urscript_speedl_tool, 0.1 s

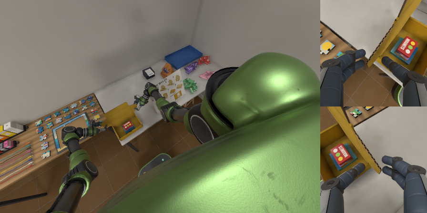R -222 855 500, -68 74 -3, -7 -1 100, 32, tips 0 -25 145, 12 24 147, -12 24 147. L -467 855 317, 21 74 64, 94 2 -33, 31, tips 0 24 145, 12 -24 147, -12 -24 146. Base. Camera 1016, 0 86 50, 100 0 0

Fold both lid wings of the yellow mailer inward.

speedl(in_tool([-0.005, -0.016, -0.007, -0.06, 0.00, 0.06]), a=5) # right
rq_move(206) # right
set_thumb([0.000, 0.011, 0.000]) # right
set_index([0.000, -0.014, 0.000]) # right
set_middle([0.000, -0.014, 0.000]) # right
speedl(in_tool([-0.006, 0.013, -0.008, 0.01, 0.00, -0.05]), a=5) # left
rq_move(209) # left
set_thumb([0.000, -0.015, 0.000]) # left
set_index([0.000, 0.014, 0.000]) # left
set_middle([0.000, 0.011, 0.000]) # left
set_base([0.000, 0.000, 0.00])
